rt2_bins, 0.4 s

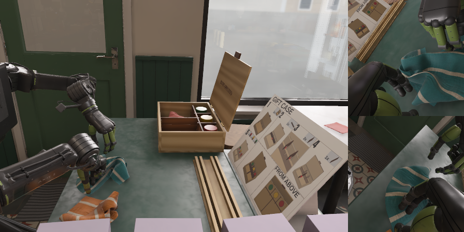R 421 -144 822, -1 3 -100, -8 100 3, 21, tips 15 29 124, 24 65 125, 6 65 125, -10 40 67, -22 39 60. L 434 27 860, 0 0 -100, -85 53 0, 30, tips 15 -25 125, 24 -69 125, 6 -70 125, -10 -40 66, -21 -39 60. Base. Camera 614 -832 1347, 9 92 -38, 100 -8 4

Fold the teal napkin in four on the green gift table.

0 128 128 126 128 128 128 198 128 128 128 128 128 128 128 128 128 128 128 128 128 128 128 128 127 119 128 128 128 176 128 128 128 128 128 128 128 128 128 128 128 128 128 128 128 128 128 128
